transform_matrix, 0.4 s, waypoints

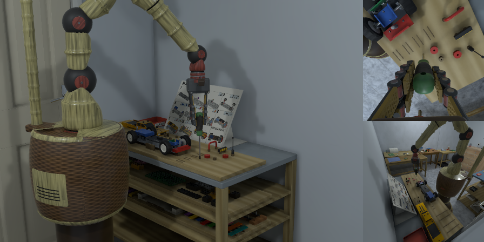R 352 -364 186, -11 -8 -99, 63 -78 -1, 31. Camera -1469 -1260 697, 85 46 -25, 47 -88 -1
matrix: 0.770 0.629 -0.106 0.352 0.624 -0.778 -0.078 -0.364 -0.131 -0.006 -0.991 0.186; gripper: 0.031

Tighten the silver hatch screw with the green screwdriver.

matrix: 0.773 0.629 -0.088 0.352 0.625 -0.778 -0.072 -0.363 -0.114 0.001 -0.993 0.194; gripper: 0.000
